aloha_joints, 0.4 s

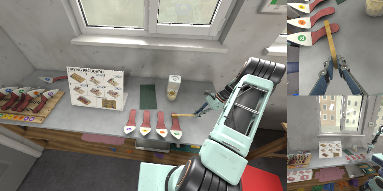R joints 31 64 -3 76 24 69 43, 475 -181 50, -17 51 -84, 98 3 -18, 13. Torso joints 409. Base. Head 6 49. Camera -3 143 763, 66 7 -75, 10 -99 0
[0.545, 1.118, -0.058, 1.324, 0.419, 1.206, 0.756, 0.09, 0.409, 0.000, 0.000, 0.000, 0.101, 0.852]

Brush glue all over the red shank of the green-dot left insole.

[0.499, 1.229, -0.072, 1.103, 0.405, 1.316, 0.857, 0.07, 0.409, 0.000, 0.000, 0.000, 0.098, 0.850]
